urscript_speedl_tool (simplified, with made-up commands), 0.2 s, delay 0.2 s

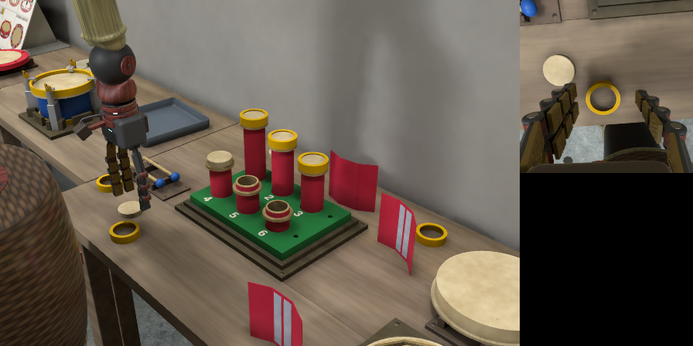R -272 636 1042, 1 100 0, 64 -1 -77, 75. Base. Camera 732, -1 50 87, 100 2 0

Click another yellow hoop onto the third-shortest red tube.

speedl(in_tool([-0.009, -0.001, 0.057, -0.01, 0.00, -0.04]), a=5)
rq_move(111)
set_base([0.000, 0.000, 0.00])
